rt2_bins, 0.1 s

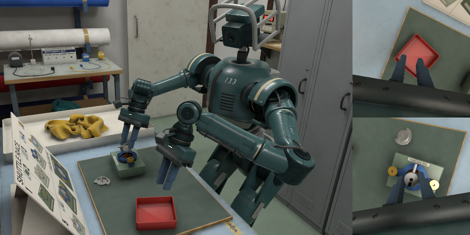R 495 -30 112, 37 18 -91, 40 -92 -2, 30. L 508 296 148, 37 5 -93, 15 -99 1, 22. Base. Camera 847 957 659, -45 -80 -39, -88 48 3

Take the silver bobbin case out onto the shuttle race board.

0 117 137 132 128 128 132 255 128 128 128 128 128 128 203 128 128 128
